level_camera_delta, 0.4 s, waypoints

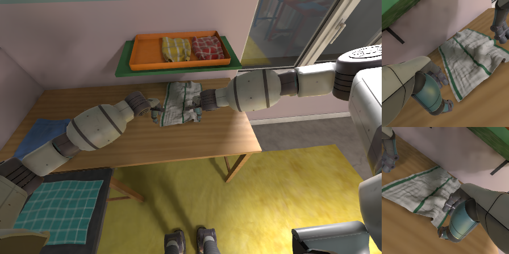R 39 650 563, -1 100 2, -17 -2 99, 43, tips 21 26 153, 30 90 154, 6 90 154. L -200 652 541, 0 100 0, 0 0 -100, 45, tips 21 -25 153, 30 -91 155, 6 -91 155. Base. Head -6 54. Camera 749, 0 81 58, 100 0 0

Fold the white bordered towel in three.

R503533529497512499501t501501500i500500500m500500500 L511532522499499499498t500499500i500501500m500502500 B500500500 E500500
